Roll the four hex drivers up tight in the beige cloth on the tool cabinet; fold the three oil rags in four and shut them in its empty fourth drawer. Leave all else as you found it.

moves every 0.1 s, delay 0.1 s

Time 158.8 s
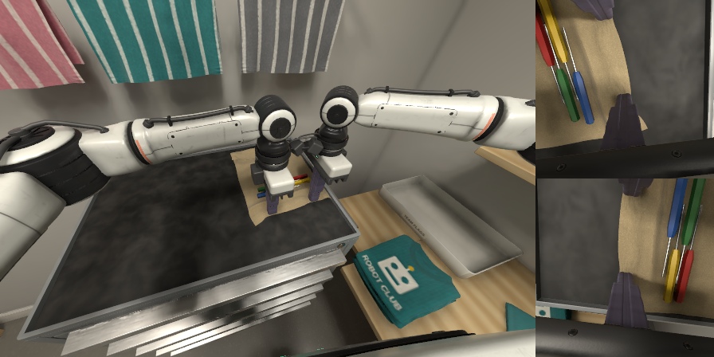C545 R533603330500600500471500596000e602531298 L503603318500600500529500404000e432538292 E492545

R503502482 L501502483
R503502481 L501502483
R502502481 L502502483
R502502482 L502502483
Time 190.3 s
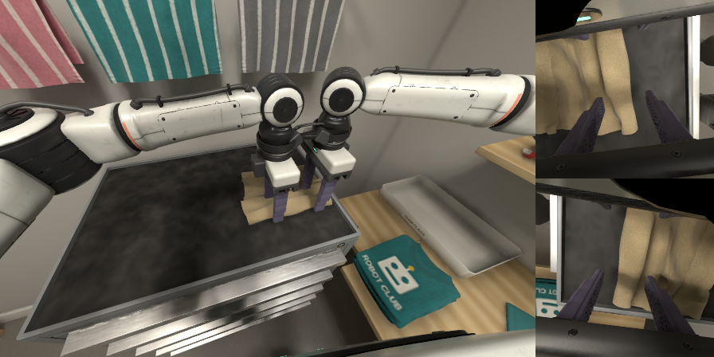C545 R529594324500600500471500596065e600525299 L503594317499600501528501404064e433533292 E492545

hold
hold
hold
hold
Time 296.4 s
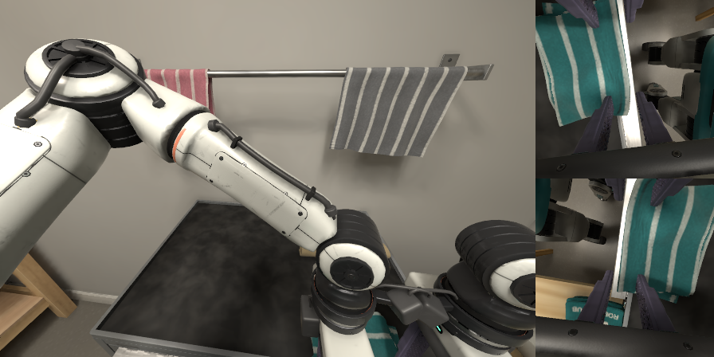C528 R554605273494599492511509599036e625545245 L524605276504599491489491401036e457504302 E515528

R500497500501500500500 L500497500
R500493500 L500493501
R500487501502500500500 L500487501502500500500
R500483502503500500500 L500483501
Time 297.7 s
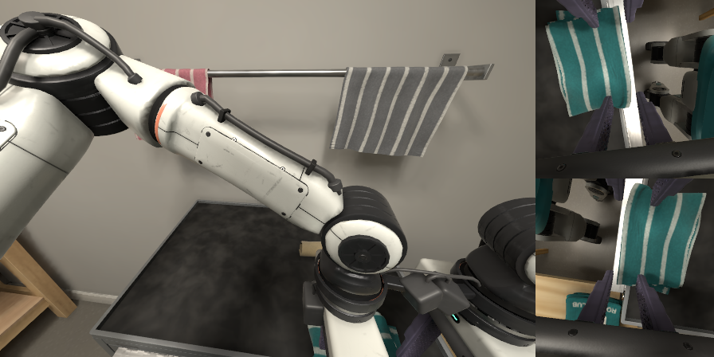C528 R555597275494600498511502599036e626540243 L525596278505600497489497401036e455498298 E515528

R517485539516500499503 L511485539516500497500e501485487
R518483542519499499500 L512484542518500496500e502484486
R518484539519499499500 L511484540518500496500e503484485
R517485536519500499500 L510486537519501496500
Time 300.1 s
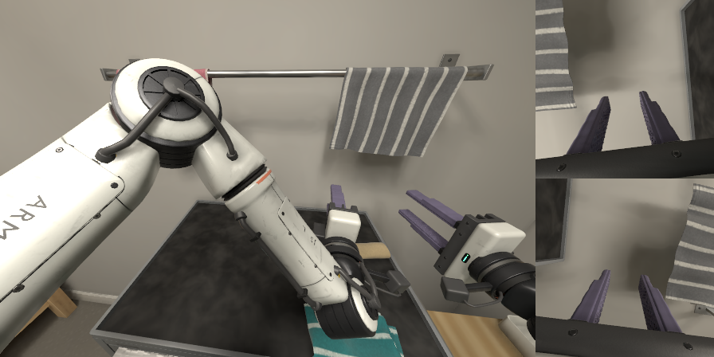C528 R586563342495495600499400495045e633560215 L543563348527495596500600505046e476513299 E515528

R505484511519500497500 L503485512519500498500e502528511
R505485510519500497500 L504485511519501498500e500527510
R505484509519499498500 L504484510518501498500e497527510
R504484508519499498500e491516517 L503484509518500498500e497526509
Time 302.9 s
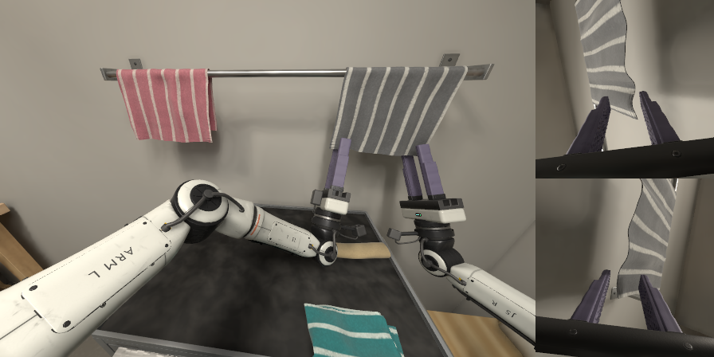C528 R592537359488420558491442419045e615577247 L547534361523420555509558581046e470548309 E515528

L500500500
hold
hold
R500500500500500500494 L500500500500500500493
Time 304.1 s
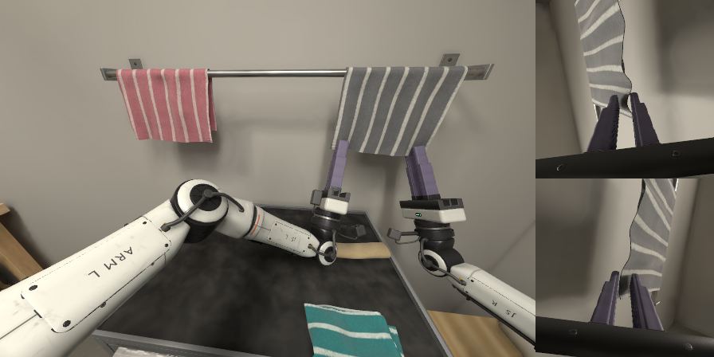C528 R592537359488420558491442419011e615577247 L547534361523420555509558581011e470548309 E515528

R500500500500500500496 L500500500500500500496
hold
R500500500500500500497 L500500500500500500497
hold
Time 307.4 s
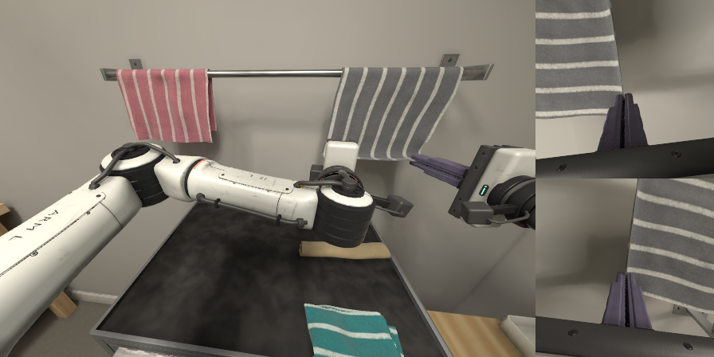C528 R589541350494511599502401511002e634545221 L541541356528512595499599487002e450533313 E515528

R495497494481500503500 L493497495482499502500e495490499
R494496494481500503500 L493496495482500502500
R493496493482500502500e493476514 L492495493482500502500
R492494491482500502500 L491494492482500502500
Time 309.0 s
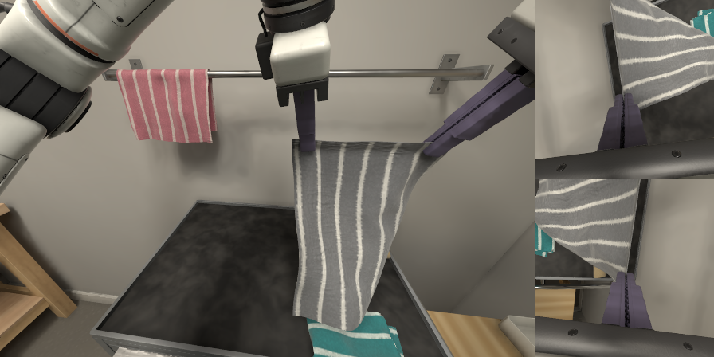C528 R563524316487587547510454588002e616506240 L515524322522588543491546411002e434499300 E515528

R479488469491500501500 L478488469490500501500e481480481
R478489471491500501500 L477489470490500502500e481482480
R477490474490500501500 L477490473490500502500e482486483
R476492478490500501500 L476492478490500501500e482491486
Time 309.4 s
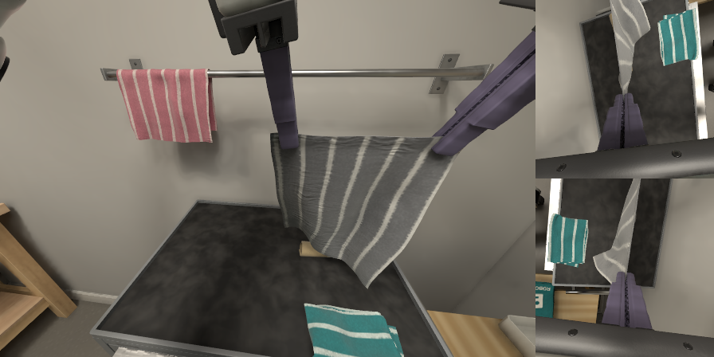C528 R554519303486593534511467594002e611500242 L505519309521593530490532406002e425491292 E515528

R475494482490500501500 L475494483490500501500e482495490
R473496489492500501500 L473496489492500501500e482501495
R472498495494500501500 L471497494494500501500e481505497
R470499499496500501500 L469499498495500501500e477504492
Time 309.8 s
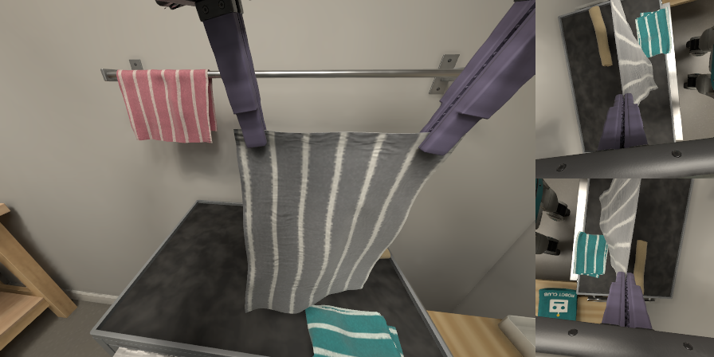C528 R542517298485596523511479597002e602495246 L494517303520596518490521403002e416491288 E515528

R467499500497500500500 L467499500497500501500e475503490
R466499500498500500500 L465499500498500501500e475507493
R465499501498500501500 L465499500498500501500e477510495
R466500503 L466500502e479511495
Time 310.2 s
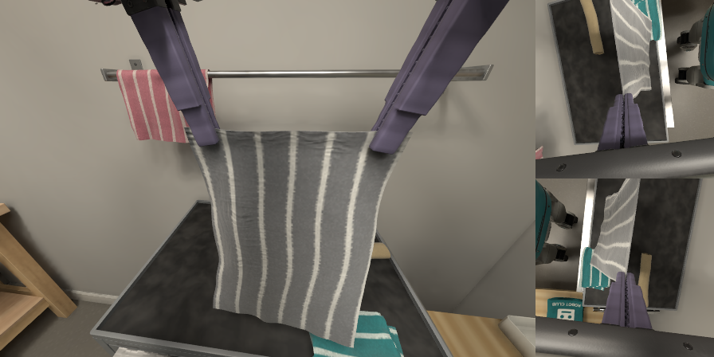C528 R527516298485597519511483598002e592491251 L479516303520597514490517402002e405495285 E515528

R467500505 L467500504e479511494
R468500507 L467500506e478508489
R470500508501500500500 L469500508e480507488
R477500507 L477500507e486506492
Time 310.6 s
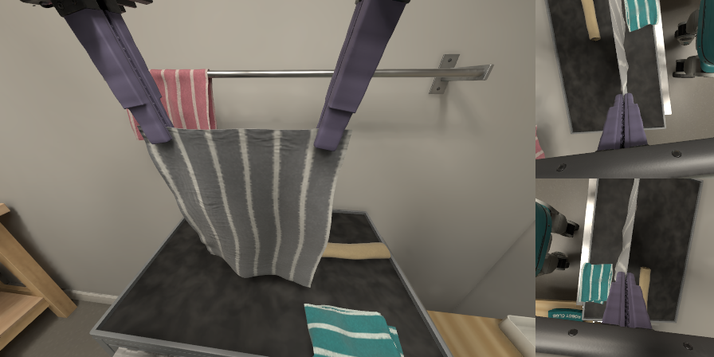C528 R513516300484597519511483598002e580488255 L465516305520597514489516402002e396499281 E515528

R487500505501500500500 L486500505501500500500
R495500502 L494500502
hold
hold
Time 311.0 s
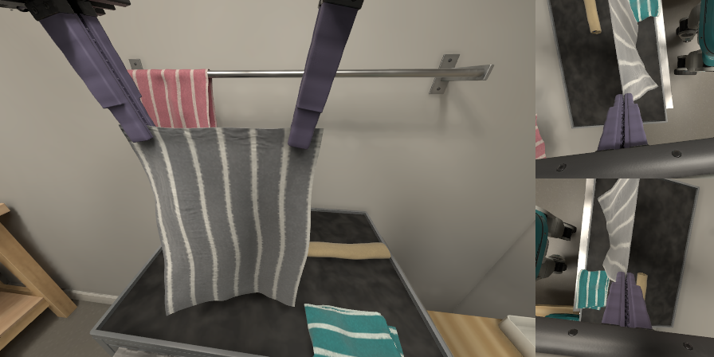C528 R509516302484597520511482598002e577488256 L461516307520597515489517402002e393500280 E515528

hold
L500500501
hold
hold
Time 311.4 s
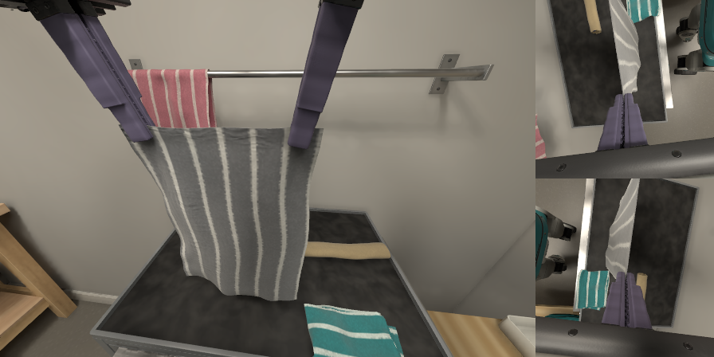C528 R509516302484597520511482598002e577488256 L461516307520597515489517402002e393500280 E515528

hold
hold
hold
hold
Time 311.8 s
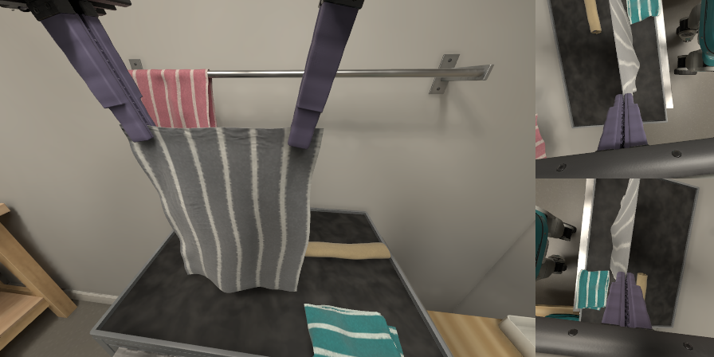C528 R509516302484597520511482598002e577488256 L461516307520597515490517402002e393500280 E515528

hold
hold
hold
hold
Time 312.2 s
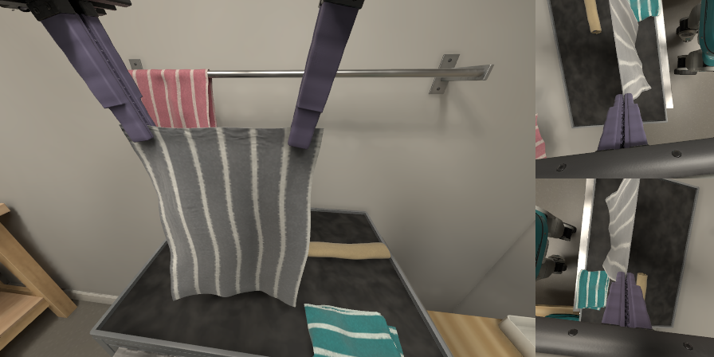C528 R509516302484597520511482598002e577488256 L461516307520597515489517402002e393500280 E515528

hold
hold
hold
hold
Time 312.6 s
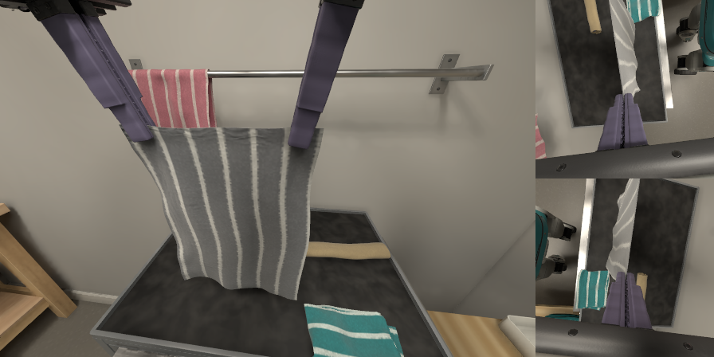C528 R509516302484597520511482598002e577488256 L461516307520597515489517402002e393500280 E515528

hold
hold
hold
hold
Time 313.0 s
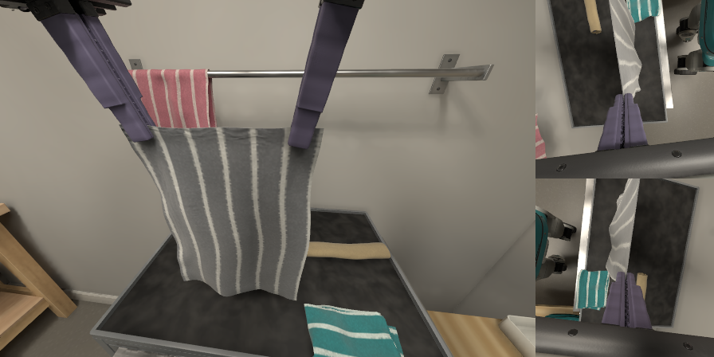C528 R509516302484597520511482598002e577488256 L461516307520597515489517402002e393500280 E515528

hold
hold
hold
hold
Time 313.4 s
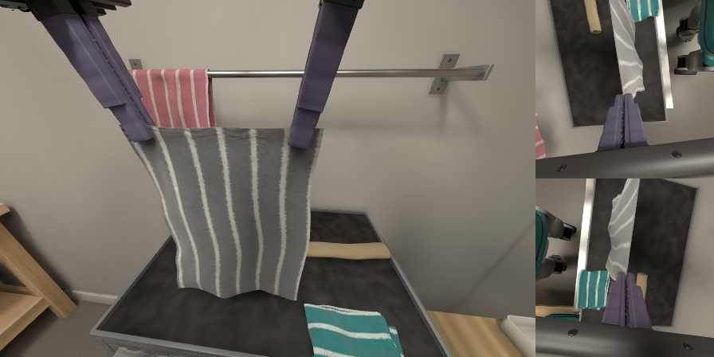C528 R509516302484597520511482598002e577488256 L461516307520597515489517402002e393500280 E515528

hold
hold
hold
hold
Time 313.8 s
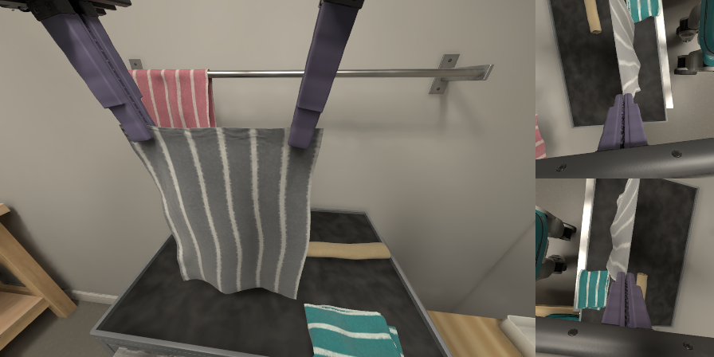C528 R509516302484597520511482598002e577488256 L461516307520597515489517402002e393500280 E515528

hold
hold
hold
hold
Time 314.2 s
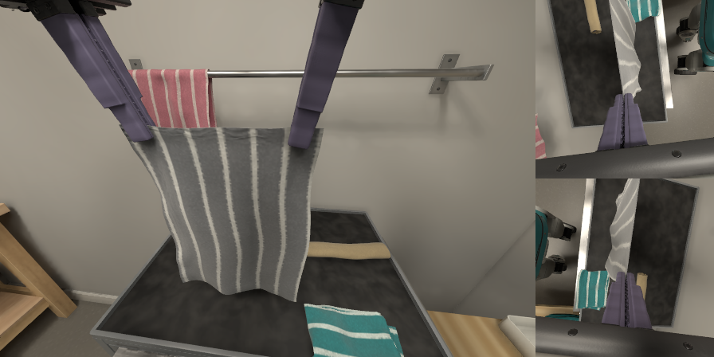C528 R509516302484597520511482598002e577488256 L461516307520597515489517402002e393500280 E515528

hold
hold
hold
hold
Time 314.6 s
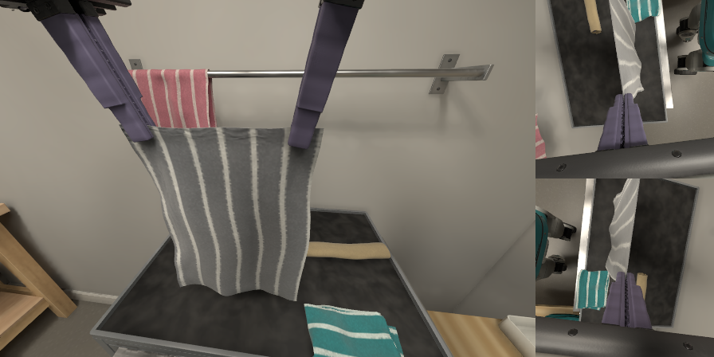C528 R509516302484597520511482598002e577488256 L461516307520597515489517402002e393500280 E515528

R501503502 L500503502
R501507505501500500500 L500507504501500500500
R501514509503500500500 L501514509503500500500
R502520513504500499500e508505502 L501520513504500500500
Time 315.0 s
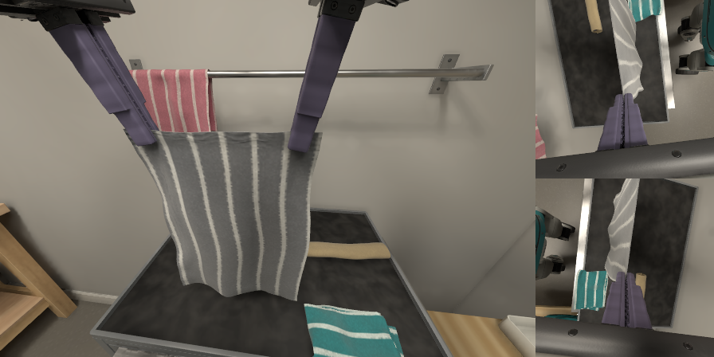C528 R509520304484596522511480597002e579489257 L461520309520597517489519402002e392502280 E515528

R502522515504500499500e508506502 L502522515504500500500
R502521516504500499500e507507504 L502522516504500500500
R502521517504500500500e507508505 L502520516504500499500
R502520517504500500500 L501519517504500499500
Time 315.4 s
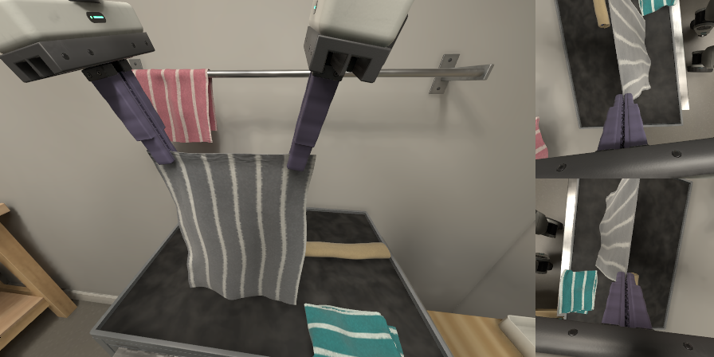C528 R510529311485595528511474596002e582492259 L462529316520595523490525404002e389507281 E515528

R502519518504500499500 L501519518504500500500
R502518519504500499500 L502519519504500500500
R503518519504500500500 L502518520504500499500
R503517520504500500500 L502517520504500499500
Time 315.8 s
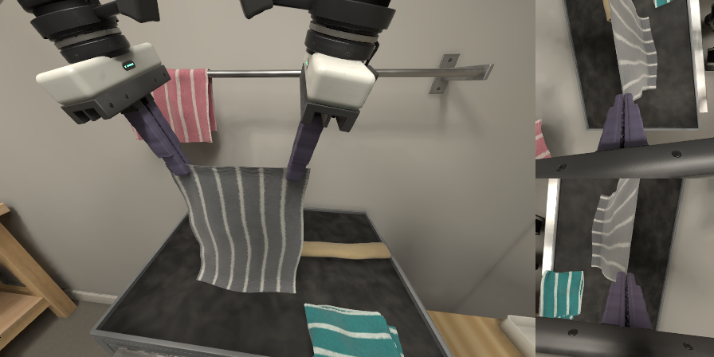C528 R511537319486593533511468594002e583496262 L463537324521594528490531405002e387512283 E515528

R503516521505500500500 L502517520504500500500e497506501
R503517521505500499500 L502517520505499500500
R503517520504500499500 L502517520505500499500
R502517520504500499500e500506505 L502517521504500499500
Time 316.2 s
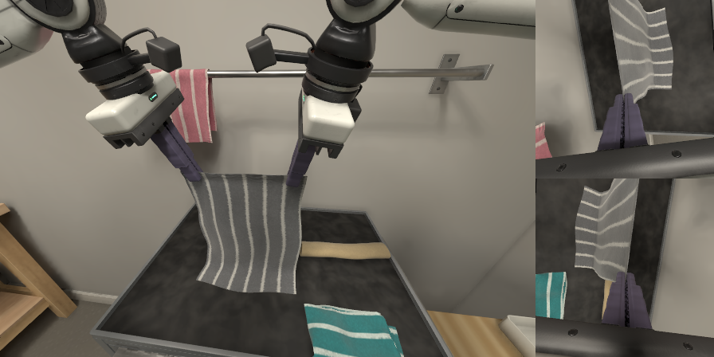C528 R512545328487591539510462592002e584500265 L464545333521591534490537408002e386515284 E515528

R502517521504500500500e500506504 L502518521504500500500
R503518521504500500500 L502518520504500500500
R503518522503500500500 L502518522504500499500
R503517523503500499500 L502518524503500499500
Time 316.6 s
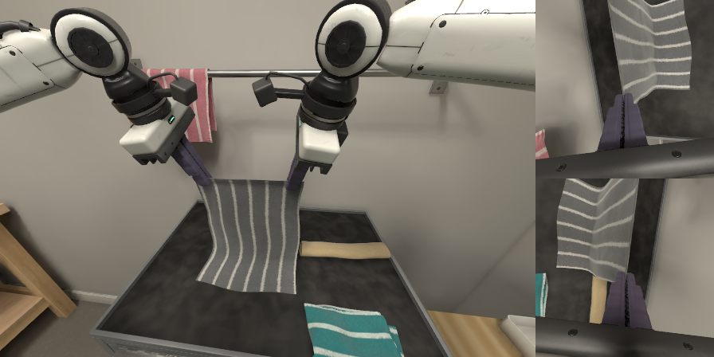C528 R513553338487589544510458590002e584503267 L465553342522589539490542410002e386519286 E515528

R503518524503500499500 L502518524503499500500
R503518524504501500500 L503517524503499500500
R504518523504501500500 L503517522503500500500e502503504
R503518520503500500500 L502518520504500500500
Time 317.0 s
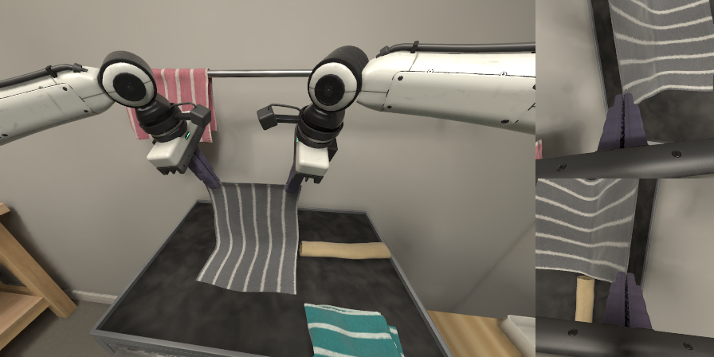C528 R514561348488587548511453588002e583509271 L466561353522588542490545411002e387521288 E515528

R502518516503500499500 L501518516504500500500
R502519512503500499500 L501519511503500499500
R501519504501500500500e501505502 L500520504501500499500
R500520496499500500500 L499520496499500500500
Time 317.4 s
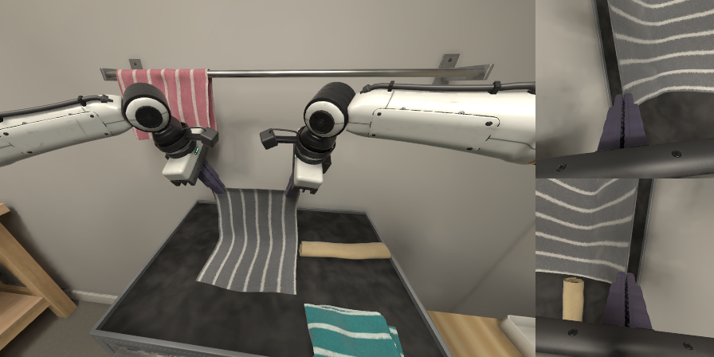C528 R515570353488586550510451587002e582513273 L466570358523586546491549413002e387524289 E515528

R499520488497500500500 L498520488497500501500
R498521481496500500500 L497521481495500501500
R498521479495500501500 L497520479495500501500
R498519479494500501500 L497519479494500501500
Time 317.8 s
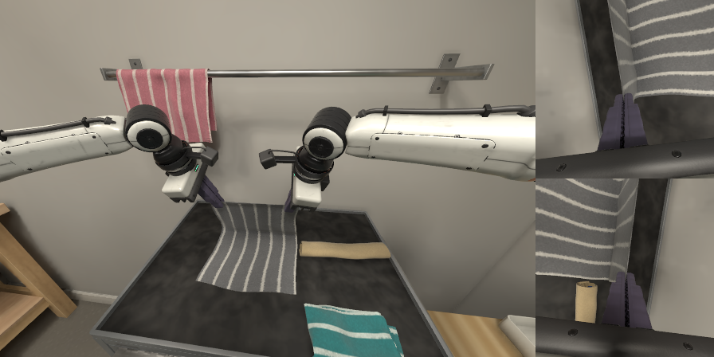C528 R514579346487588546510455589002e585515273 L465579351522589541490544411002e385527288 E515528

R498517479494500501500 L498518479494500501500
R497517478494500500500 L497517478494500501500e494503495
R497516476493500500500 L497516476494500501500e495501495
R497514477494500501500 L497513477494500500500
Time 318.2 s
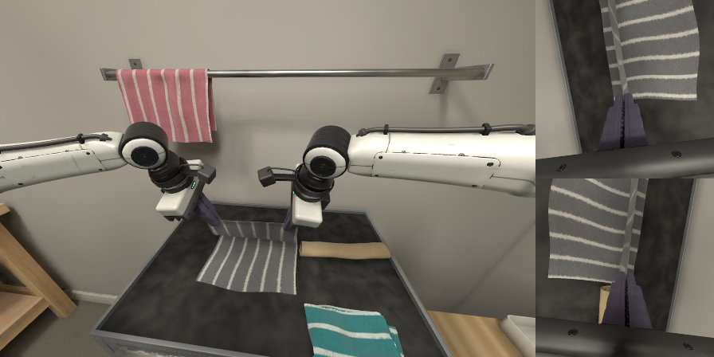C528 R513586336487592537511464593002e587517273 L464587341521592533490535407002e383529286 E515528

R498510483496500501500 L498510483495500500500
R499506489497500500500e500498499 L499506489497500501500
hold
R500501498
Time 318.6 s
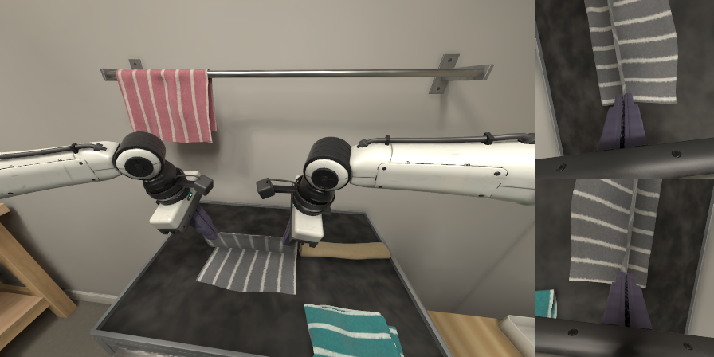C528 R512589331486593533511468594002e587517273 L464589335520594528490531405002e382530285 E515528

L500500500
R500500500
hold
R500502499499500500500 L500502498
R500505497 L500505496499500500500
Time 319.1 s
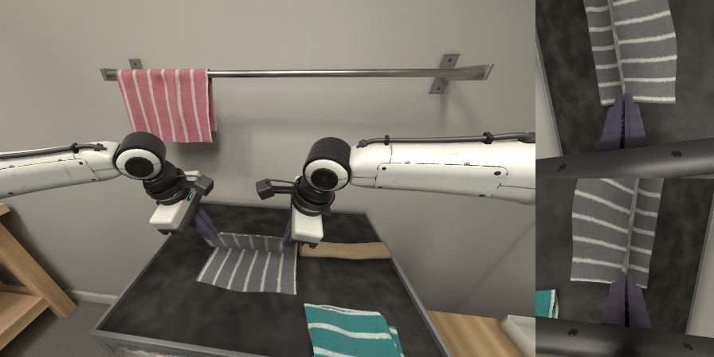C528 R512590331486594532511469594002e587518273 L464590335520594528490531405002e382530285 E515528

R499510492498500500500 L499510493498500500500
R499515489498500500500 L499515490497500500500
R499517488497500501500 L499518488497500500500
R499517488497500501500 L499517488497500500500
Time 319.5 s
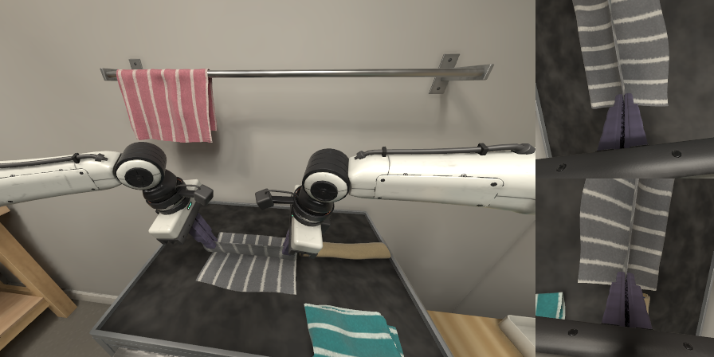C528 R512594327486594530511471595002e588519274 L464595332520595525490528404002e381531285 E515528

R499515489497500500500 L499515489497500501500
R499514489497500500500 L499514491497500501500
R499513490 L499513491
R500512492498500500500 L499512491498500500500
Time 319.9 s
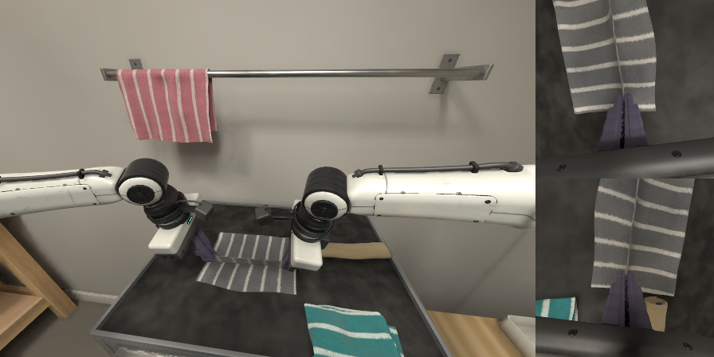C528 R511602322485595526511475596002e589523274 L463602327520596521489524403002e380534284 E515528

R499511492498500500500 L499510492
R499511492e501501500 L499510493498500500500
R500509493499500500500 L499510494
R500508494498500500500 L499508494499500500500
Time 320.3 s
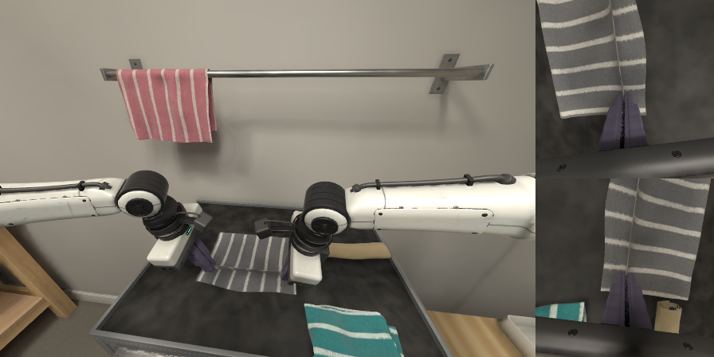C528 R511606318485596524511477597002e589524275 L463607324520596519490521403002e380536284 E515528

R500506495 L499506495
R500504497499500500532 L500504497499500500532
hold
hold
